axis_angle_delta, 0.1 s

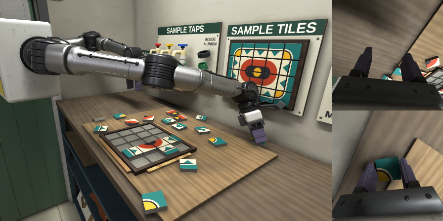R 527 -781 34, 5 -43 -90, -86 -47 18, 47. L 461 -133 124, 0 0 -100, 0 -100 0, 60. Base. Camera -187 -984 352, 69 65 -32, 69 -72 2

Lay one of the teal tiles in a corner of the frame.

right position: 0.0 0.0 0.4; rotation: 0.81 -0.59 0.00 0.5; gripper: 3.9
left position: 0.0 0.0 0.0
base: 0.0 0.0 0.0
